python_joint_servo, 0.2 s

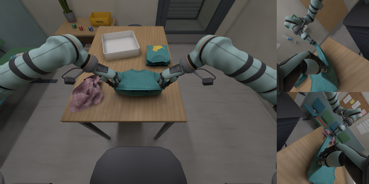R joints 58 61 -38 120 117 -83 1, 424 -117 950, 5 0 -100, 5 100 0, 0, tips 15 41 104, 21 51 105, 5 48 106. L joints 62 63 -42 120 118 -80 -1, 424 115 951, 4 0 -100, -4 100 0, 0, tips 14 -41 104, 16 -53 105, 4 -48 105. Torso joints 211. Base. Head 0 48. Camera 156 0 1318, 54 0 -84, 0 -100 0
right.servo_j([1.020, 1.057, -0.667, 2.098, 2.043, -1.456, 0.013])
right.gripper.move(0.000)
right.move_thumb(0.015, 0.041, 0.104)
right.move_index(0.021, 0.051, 0.105)
right.move_middle(0.005, 0.048, 0.106)
left.servo_j([1.077, 1.093, -0.741, 2.092, 2.058, -1.388, -0.023])
left.gripper.move(0.000)
left.move_thumb(0.014, -0.041, 0.104)
left.move_index(0.016, -0.053, 0.105)
left.move_middle(0.004, -0.048, 0.105)
torso.move(0.211)
base.move(0.000, 0.000, 0.000)
head.move(0.001, 0.836)

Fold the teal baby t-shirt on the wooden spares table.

right.servo_j([0.961, 1.063, -0.673, 2.151, 2.003, -1.429, 0.005])
right.move_thumb(0.018, 0.073, 0.084)
right.move_index(0.016, 0.030, 0.095)
right.move_middle(0.004, 0.035, 0.099)
left.servo_j([1.027, 1.098, -0.752, 2.146, 2.015, -1.368, -0.021])
left.move_thumb(0.017, -0.073, 0.084)
left.move_index(0.017, -0.029, 0.094)
left.move_middle(0.004, -0.037, 0.099)
